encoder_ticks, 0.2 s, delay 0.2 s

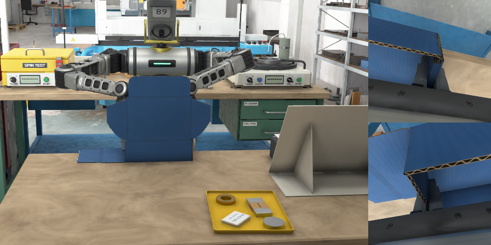R joints 83 37 -89 94 -117 72 -123, 560 -150 882, 43 2 -90, -6 100 0, 2. L joints 101 20 -111 84 -86 70 -115, 515 76 881, 15 1 -99, -4 100 0, 9. Torso joints 363. Base. Camera 2269 -108 1433, -96 9 -26, 9 100 2
2995,2468,1031,3113,721,2872,648,2,3195,2275,780,3007,1073,2847,744,9,363,0,0,2048

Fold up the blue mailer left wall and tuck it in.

2995,2467,1032,3108,728,2871,638,0,3182,2270,776,3000,1072,2839,740,7,363,0,0,2048
